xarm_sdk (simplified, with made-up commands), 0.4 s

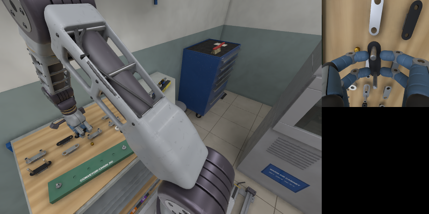R 825 76 71, 1 0 -100, 99 16 1, 18, tips 18 -18 130, 18 16 130, -18 16 130, -18 -18 131. Base. Camera 242 127 604, 51 -57 -65, -74 -67 0
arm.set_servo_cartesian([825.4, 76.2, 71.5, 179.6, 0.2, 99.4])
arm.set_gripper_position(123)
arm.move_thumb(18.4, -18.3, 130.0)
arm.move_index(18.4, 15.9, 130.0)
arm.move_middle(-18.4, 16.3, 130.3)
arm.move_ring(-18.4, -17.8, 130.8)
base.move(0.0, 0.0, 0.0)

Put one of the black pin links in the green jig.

arm.set_servo_cartesian([739.3, 126.5, 72.1, 180.2, 0.0, 88.4])
arm.set_gripper_position(26)
arm.move_thumb(18.4, -12.4, 126.9)
arm.move_index(18.4, 5.0, 123.9)
arm.move_middle(-18.4, 4.4, 124.3)
arm.move_ring(-18.4, -3.7, 123.7)
